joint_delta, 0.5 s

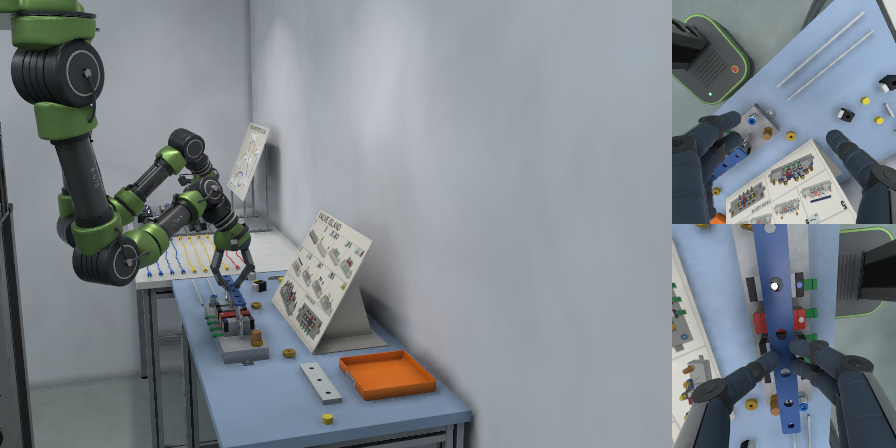R joints -48 8 102 -28 -83 -135, 428 96 938, -3 0 -100, -100 0 3, 10, tips 0 -13 144, 12 14 146, -12 14 146. L joints 18 -6 136 -17 -93 -160, 402 360 1041, 0 0 -100, 71 71 0, 85, tips 0 52 145, 12 -51 147, -12 -51 147. Torso joints 708. Base. Camera 172 -1632 1453, 29 94 -21, 96 -29 0

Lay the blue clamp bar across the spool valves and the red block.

R504504486508507496490t500511495i500490496m500490496 L500500500500500500501t500501500i500500500m500500500 B500500500
